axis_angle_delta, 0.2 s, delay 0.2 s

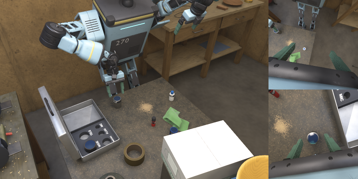R 377 -242 109, 26 -4 -96, -11 -99 1, 68. L 464 134 443, -42 -1 -91, -1 100 -1, 110. Base. Camera 1238 -627 930, -66 39 -65, 51 86 0

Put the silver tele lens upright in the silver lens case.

right position: -0.3 0.4 -2.1; rotation: 0.78 0.56 0.28 0.3
left position: 0.0 0.0 0.0
base: 0.0 0.0 0.0
